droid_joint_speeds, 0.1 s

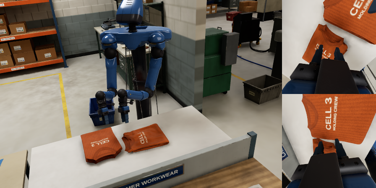R joints -4 14 106 9 -101 52, 562 -147 996, 30 18 -94, -66 -67 -34, 40. L joints -31 18 100 -15 -105 -16, 530 7 999, 31 10 -95, -61 -74 -28, 40. Torso joints 762. Base. Camera 2029 563 2022, -86 -23 -45, -22 97 -8

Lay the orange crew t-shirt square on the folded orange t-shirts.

[-0.33, -0.10, 0.12, -0.20, -0.11, 0.43, 0.57, 0.42, 0.22, -0.32, 0.37, -0.02, -0.53, 0.57, 0.000, 0.000, 0.000, 0.00]
